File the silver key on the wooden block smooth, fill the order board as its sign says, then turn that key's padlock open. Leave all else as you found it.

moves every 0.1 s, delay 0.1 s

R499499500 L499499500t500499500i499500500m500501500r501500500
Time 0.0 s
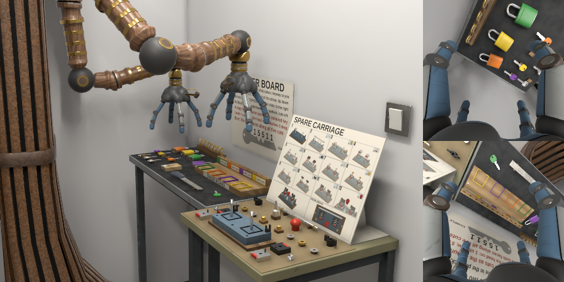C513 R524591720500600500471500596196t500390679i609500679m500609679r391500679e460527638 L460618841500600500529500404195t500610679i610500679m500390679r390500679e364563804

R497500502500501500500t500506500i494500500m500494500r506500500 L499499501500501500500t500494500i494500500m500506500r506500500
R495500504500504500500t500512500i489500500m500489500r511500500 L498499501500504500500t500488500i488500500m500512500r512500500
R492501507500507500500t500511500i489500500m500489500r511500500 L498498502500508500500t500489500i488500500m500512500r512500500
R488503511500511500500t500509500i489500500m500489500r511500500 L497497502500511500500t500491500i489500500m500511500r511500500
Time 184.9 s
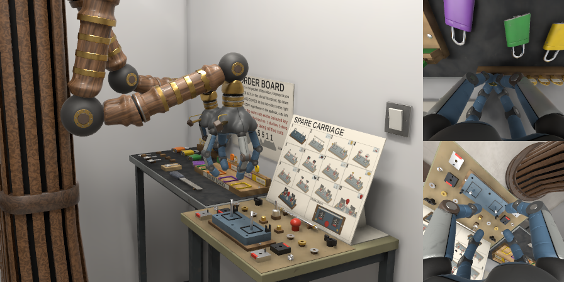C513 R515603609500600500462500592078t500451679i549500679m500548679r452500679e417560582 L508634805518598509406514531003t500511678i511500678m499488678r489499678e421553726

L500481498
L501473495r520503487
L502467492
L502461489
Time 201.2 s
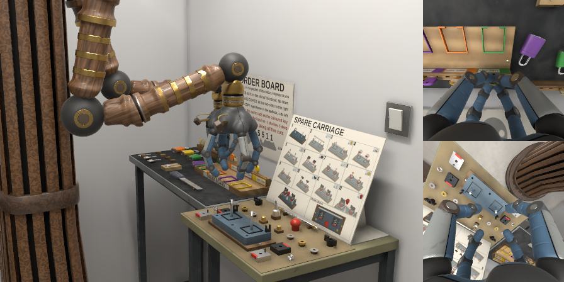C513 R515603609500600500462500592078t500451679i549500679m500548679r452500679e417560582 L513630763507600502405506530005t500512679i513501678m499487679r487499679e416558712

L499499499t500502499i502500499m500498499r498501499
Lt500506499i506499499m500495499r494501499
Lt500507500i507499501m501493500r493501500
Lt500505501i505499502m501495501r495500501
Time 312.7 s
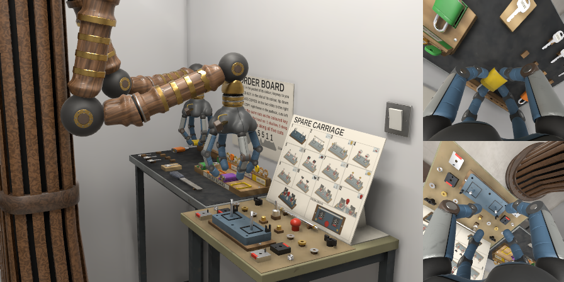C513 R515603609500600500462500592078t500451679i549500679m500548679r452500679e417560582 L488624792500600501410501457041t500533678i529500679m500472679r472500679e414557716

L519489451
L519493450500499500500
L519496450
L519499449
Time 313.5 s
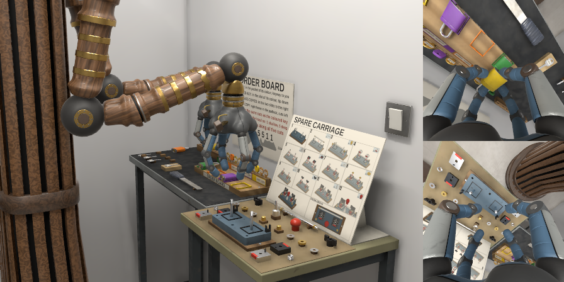C513 R515603609500600500462500592078t500451679i549500679m500548679r452500679e417560582 L505620748501600501411501455041t500533678i529500679m500472679r472500679e410560704

L519502450
L519505451499499500500
L518508451
L518510451m500528484r529500483
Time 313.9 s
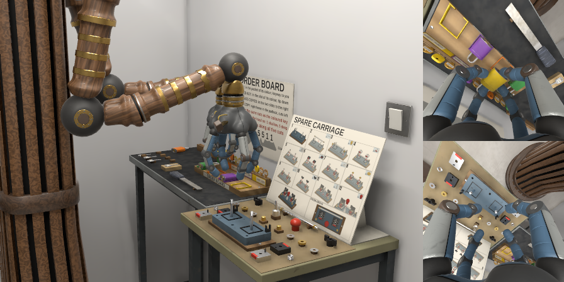C513 R515603609500600500462500592078t500451679i549500679m500548679r452500679e417560582 L514622726500600501411501454041t500533678i529500679m500472679r472500679e413560701

L518512451500499499500
L518512452
L516511456
L514510461499500499500
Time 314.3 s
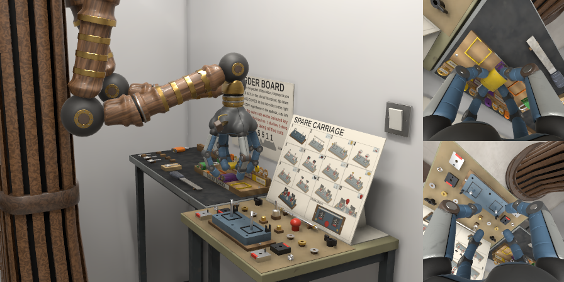C513 R515603609500600500462500592078t500451679i549500679m500548679r452500679e417560582 L522628705500600501412501453041t500533678i529500679m501472679r472500679e418558698

L510507472
L506503483
L502501492
hold
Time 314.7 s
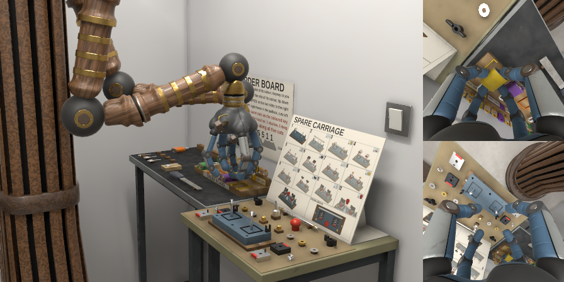C513 R515603609500600500462500592078t500451679i549500679m500548679r452500679e417560582 L527632694501600501412501453041t500533678i529500679m501472679r472500679e422557696

hold
hold
hold
hold
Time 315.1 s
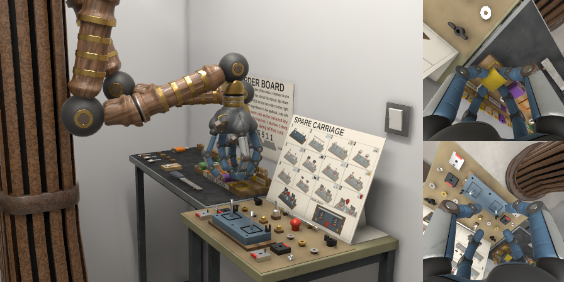C513 R515603609500600500462500592078t500451679i549500679m500548679r452500679e417560582 L527632694501600500412501453041t500533678i529500679m501472679r472500679e422557697

hold
L498499501
hold
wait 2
L498504501500499499500i471499483m500527485
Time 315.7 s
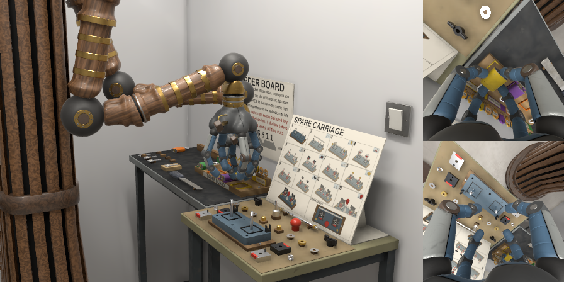C513 R515603609500600500462500592078t500451679i549500679m500548679r452500679e417560582 L526632694501600500412501453041t500533678i529500679m501472679r472500679e421557697

L498509501500498499500
L498512501
L499511500500499499500
L498508500
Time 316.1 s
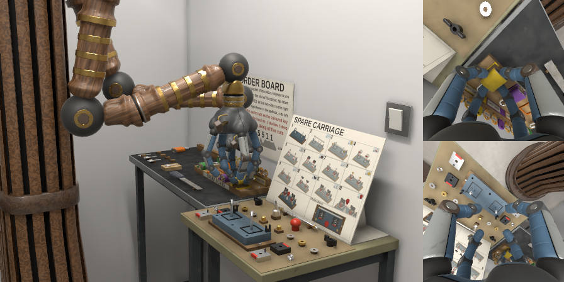C513 R515603609500600500462500592078t500451679i549500679m500548679r452500679e417560582 L526637694502600500413502451041t500533678i529500678m500472679r472500679e421557697

L499503500
L499500500500500500500
hold
hold
L498500500t500490496i485500493m500514494r516500493
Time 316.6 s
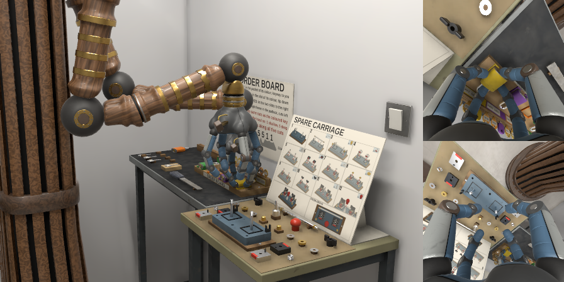C513 R515603609500600500462500592078t500451679i549500679m500548679r452500679e417560582 L526638694502600500413502451041t500533678i529500678m500472679r472500679e421557696

Lt500500501i499500500m500501500r501500500
Lt500501500i501500500m500499500r499500500
Lt500501500i501500500m500499500r499500500
Lt500502499i501500499m500498499r499500499
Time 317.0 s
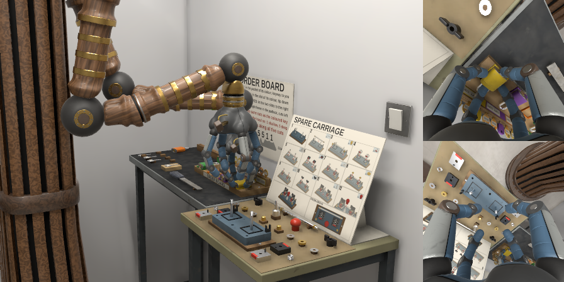C513 R515603609500600500462500592078t500451679i549500679m500548679r452500679e417560582 L526639694502600500413502451045t500535679i531500679m500470680r470500680e421557696

Lt500502499i502500499m500498499r498500499
Lt500505499i507500499m500492499r492500499
Lt500504500i506500500m500491499
Lt500501501m499491500
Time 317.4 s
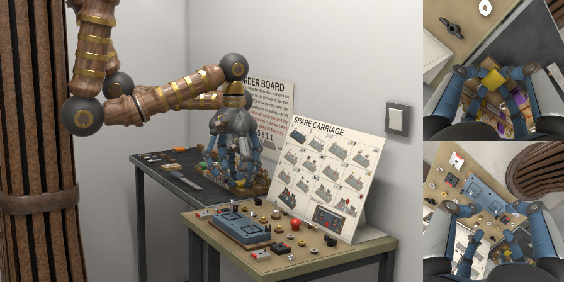C513 R515603609500600500462500592078t500451679i549500679m500548679r452500679e417560582 L526638694502600500413502451049t500537678i533500678m500468679r468500678e421557696

Lm499493501r498500501
Lm499496501
Lt500499500
hold
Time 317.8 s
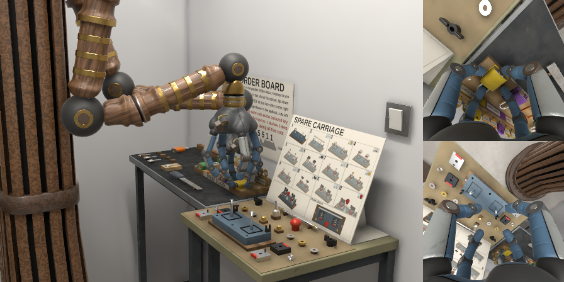C513 R515603609500600500462500592078t500451679i549500679m500548679r452500679e417560582 L526638694502600500413502451058t500538679i537500678m500460678r462500679e421557696

Lm499499501
hold
L499497501
L499494501m499500501
L498490503
L496487506m500502500
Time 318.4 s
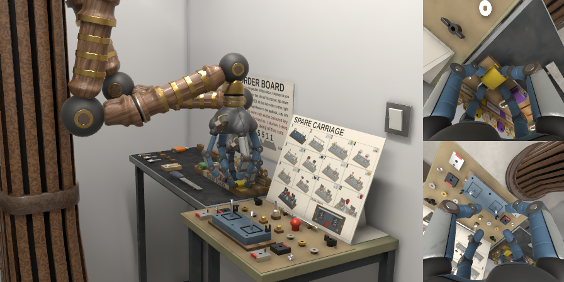C513 R515603609500600500462500592078t500451679i549500679m500548679r452500679e418560582 L526636695502600500413502451058t500538679i537500678m499460680r462500679e421558697

L492485515500499500500
L488485525
L484487534500499500500t500502500i502500501m501499500r498500500
L481490542500498501500
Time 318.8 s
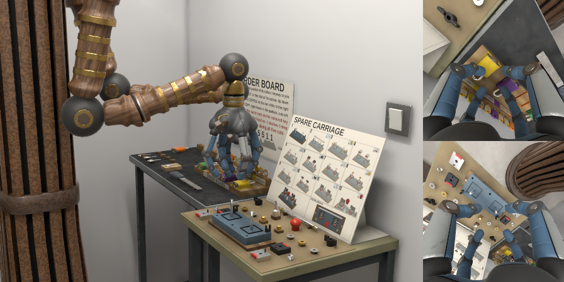C513 R515603609500600500462500592078t500451679i549500679m500548679r452500679e417560582 L522630705502600500413502450057t500538679i538500678m499461679r462500679e416559698

L479491545500498501500
L479491546500498500500
L478492547500498500500
L478492546501498501500
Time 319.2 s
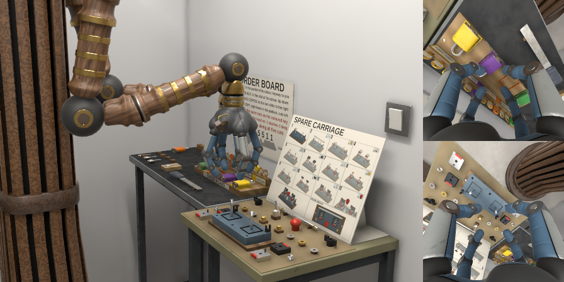C513 R515603609500600500462500592078t500451679i549500679m500548679r452500679e418560582 L513626725502600500415502448060t500540679i539500679m500460679r460500679e410560701

L479493546501498501500
L479495546500498501500
L479497547500498500500
L478498547501498500500
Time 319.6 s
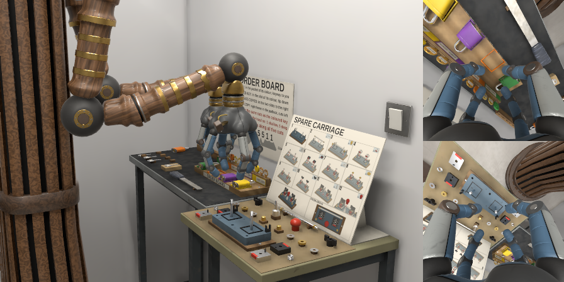C513 R515603609500600500462500592078t500451679i549500679m500548679r452500679e417560582 L505624743501600500416501445060t500540679i539500679m500460679r460500679e408561703

L478499546501498501500
L479499546501498501500
L479499546501498500500
L478499547500498500500
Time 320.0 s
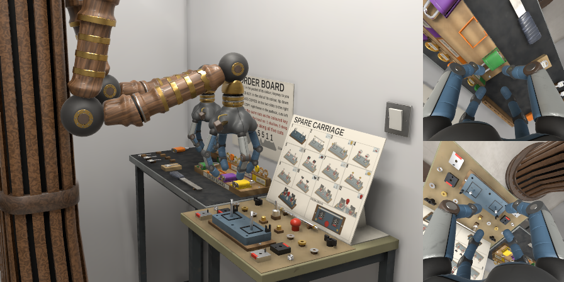C513 R515603609500600500462500592078t500451679i549500679m500548679r452500679e417560582 L494624766501600500418501443060t500540679i539500679m500460679r460500679e408560707

L478499547500498500500
L479499546501498501500
L479500546501498501500
L479500546501498500500
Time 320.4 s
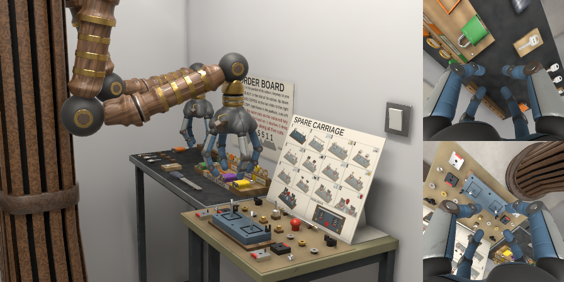C513 R515603609500600500462500592078t500451679i549500679m500548679r452500679e417560582 L485624787501600499420500441060t500540679i539500679m500460679r460500679e411559714

L478501546501498500500
L479502546501498500500
L479503546501498500500
L479503546501498500500
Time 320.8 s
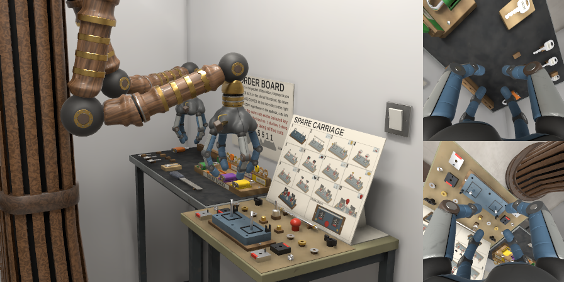C513 R514603609500600500462500592078t500451679i549500679m500548679r452500679e417560582 L476626808501600499421500438060t500540679i539500679m500460679r460500679e415555723

L479504545501498501500
L479504545501498501500e514486528
L480503543501498500500
L482503539501498500500
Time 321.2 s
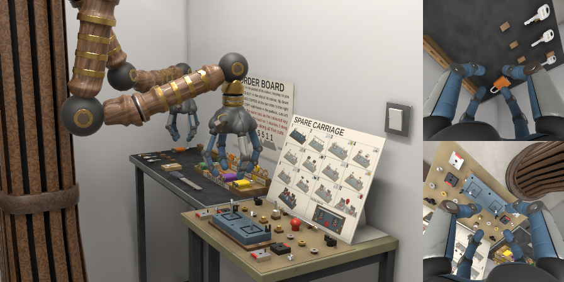C513 R515603609500600500462500592078t500451679i549500679m500548679r452500679e417560582 L467628828501600499423500436060t500540679i539500679m500460679r460500679e420550736

L485502531
L490500520
L495499510502499500500
L498499503
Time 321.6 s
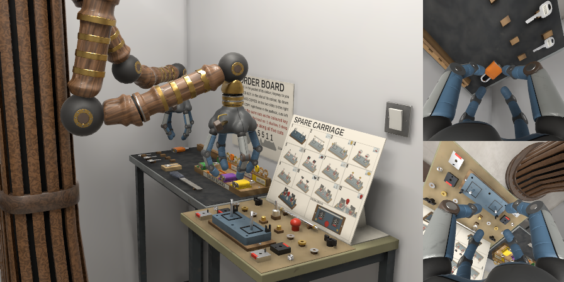C513 R514603610500600500462500592078t500451679i549500679m500548679r452500679e417560582 L463629838500600499424500435060t500540679i539500679m500460679r460500679e421546743

hold
hold
hold
hold
